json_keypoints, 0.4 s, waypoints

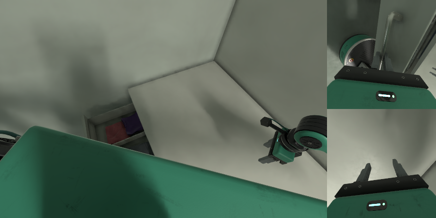R 358 -340 936, 1 0 -100, 93 -37 1, 66. L 127 440 707, 43 -55 -71, 45 -56 70, 12. Base. Head 14 57. Camera 119 18 1480, 52 13 -84, 24 -97 0
{"right": {"points": [357.4, -339.8, 1055.9, 318.5, -324.0, 935.6, 398.0, -356.0, 936.2]}, "left": {"points": [75.6, 506.4, 792.4, 134.2, 431.2, 717.9, 120.0, 448.9, 695.6]}, "base": [0.0, 0.0, 0.000], "head": [0.247, 0.998]}

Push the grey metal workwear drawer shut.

{"right": {"points": [357.4, -340.2, 1055.8, 318.6, -324.1, 935.5, 398.0, -356.1, 936.1]}, "left": {"points": [171.6, 383.3, 791.7, 227.9, 310.4, 714.1, 219.0, 321.6, 699.8]}}
